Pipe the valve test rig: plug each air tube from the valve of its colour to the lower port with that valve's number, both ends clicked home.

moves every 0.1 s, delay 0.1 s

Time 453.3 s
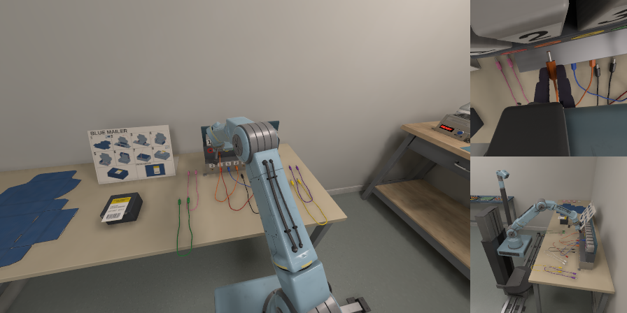C537 R474630429492589545599501517011e511554339

hold
R500500502
R500500505
R499500507
R498500508
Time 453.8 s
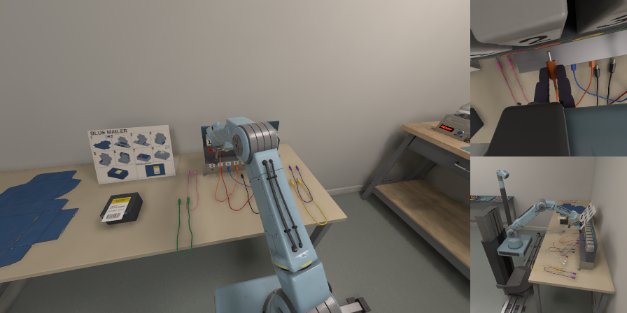C537 R474630430492589544599501517011e511555340

R498500511
R498500514
R497500518
R497500520
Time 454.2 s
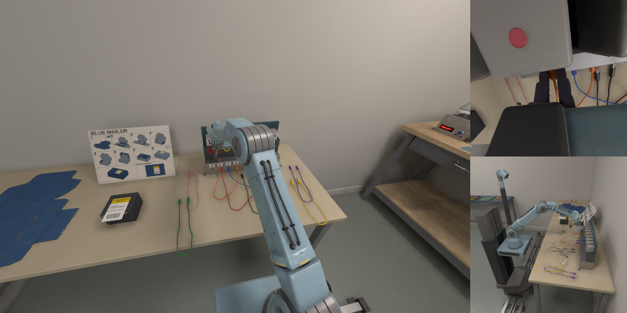C537 R473630434492590544599501516011e510558343

R497500518
hold
hold
R499500507
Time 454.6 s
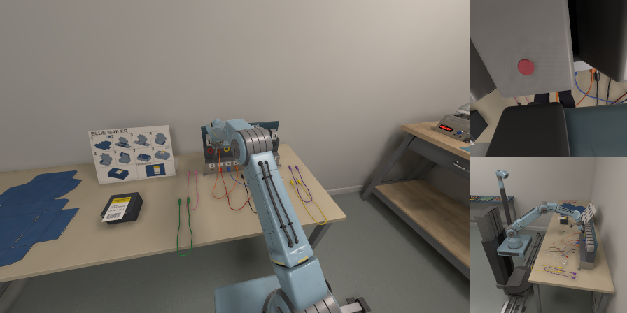C537 R473630436493591541599501516011e509561346

R501500499
R501500497
hold
hold
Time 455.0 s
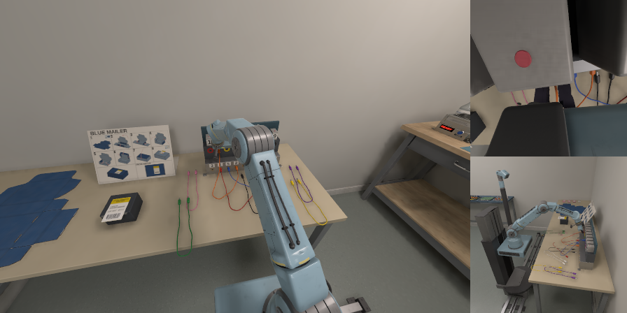C537 R473630435491589544599501517011e510559343

R501499497500500500514
hold
R501499499
hold
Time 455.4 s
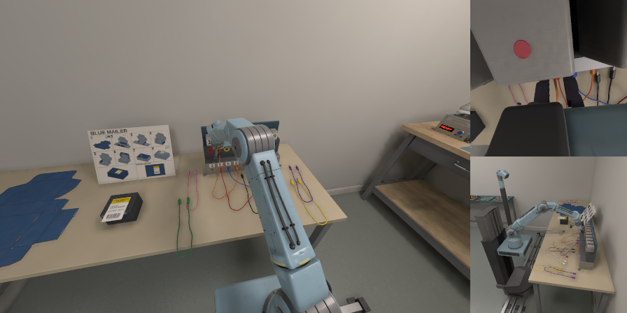C537 R473630434491589545598501517025e510558343

R501499499
R501490495e505493496
R504481490500501500500
R519483486500506500500
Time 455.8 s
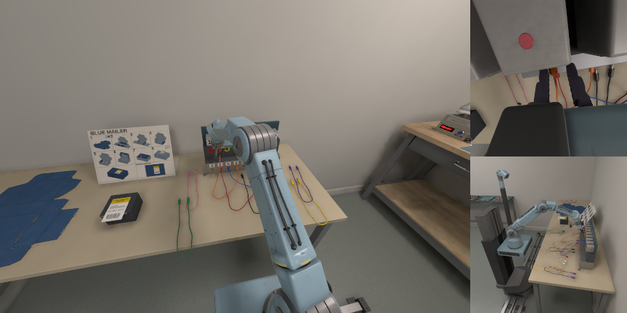C537 R474627433491589545599501517026e511557342

R535493485499511500500
R546500485499512500500
R548504485500510500500
R548506485500510500500
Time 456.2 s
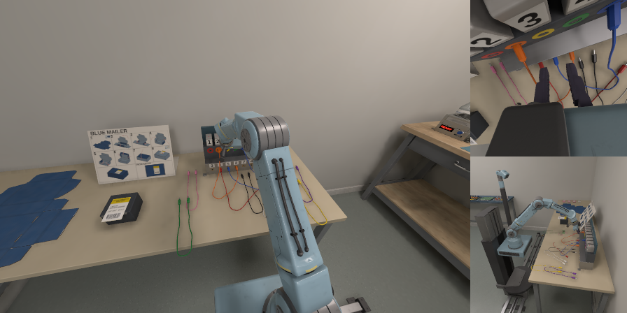C537 R489625426498589545600501503026e516548335

R549506485499511500500
R548506485499512500500
R548506485500512500500
R547508485500512500500
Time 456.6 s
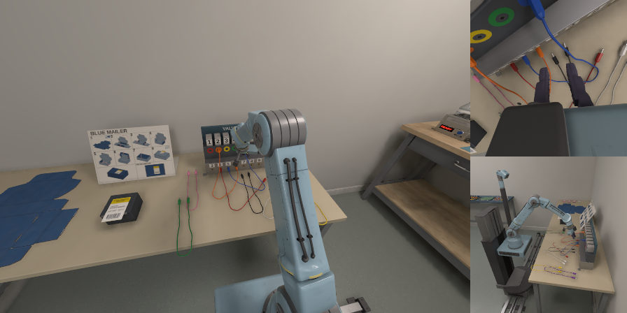C537 R510628420505589544599502486026e522542330

R547513485499513500500
R541522487499513499500
R534532489499513499500
R526541491499512500500
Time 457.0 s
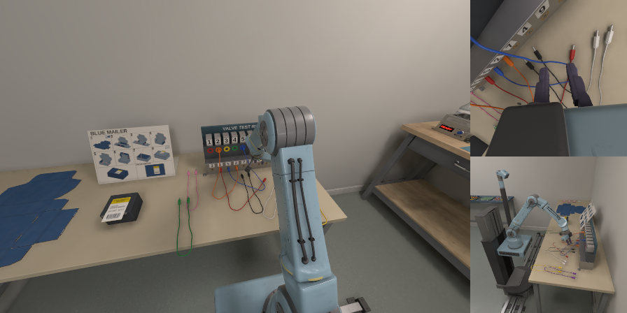C537 R529635414513590542594501467026e526540328

R519544494500512500500
R513540495500510500500
R508530497500507500500
R506517498500505500500
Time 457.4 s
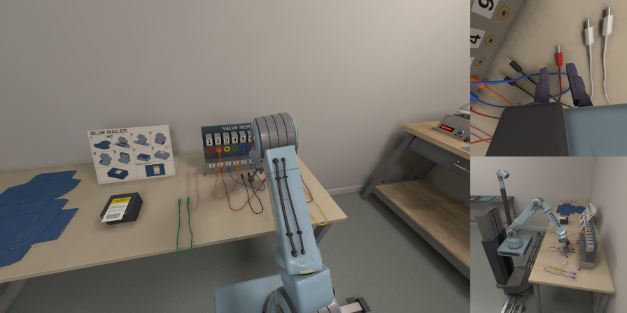C537 R537652411519590539588502452026e521547335

hold
hold
hold
R502513502500504500500
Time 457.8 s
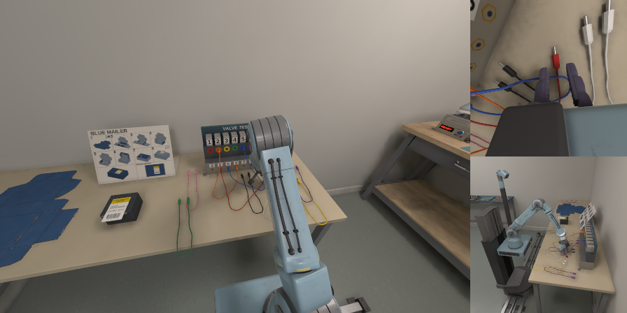C537 R538655411521590538586502450026e519550338

R503524503500508500500
R503525502500506500500
R503517499
R503509498
